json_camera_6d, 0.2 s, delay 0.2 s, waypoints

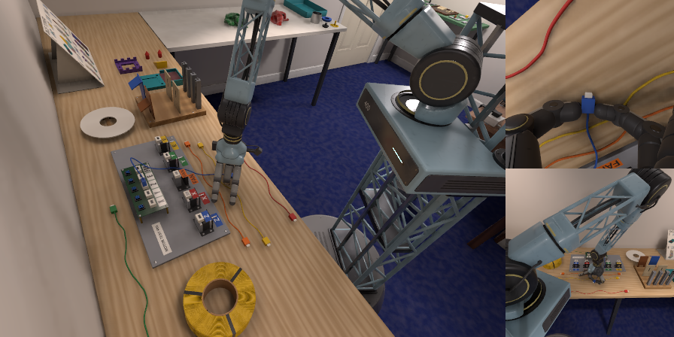R -89 29 1015, -13 71 69, -8 69 -72, 15, tips 0 -23 157, 30 125 157, 0 16 160, -30 124 157. Base. Camera 762, 12 -68 -72
{"arm": {"position": [-0.089, 0.029, 1.015], "rotation": [0.988, 0.151, 0.030, -0.083, 0.687, -0.722], "gripper": 0.015, "thumb": [0.000, -0.023, 0.157], "index": [0.030, 0.125, 0.157], "middle": [0.000, 0.016, 0.160], "ring": [-0.030, 0.124, 0.157]}, "base": [0.000, 0.000, 0.000]}

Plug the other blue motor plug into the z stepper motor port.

{"arm": {"position": [-0.089, 0.032, 1.016], "rotation": [0.988, 0.151, 0.020, -0.089, 0.679, -0.729], "gripper": 0.000, "thumb": [0.000, -0.020, 0.156], "index": [0.030, 0.117, 0.164], "middle": [0.000, 0.009, 0.156], "ring": [-0.030, 0.117, 0.163]}, "base": [0.000, 0.000, 0.000]}
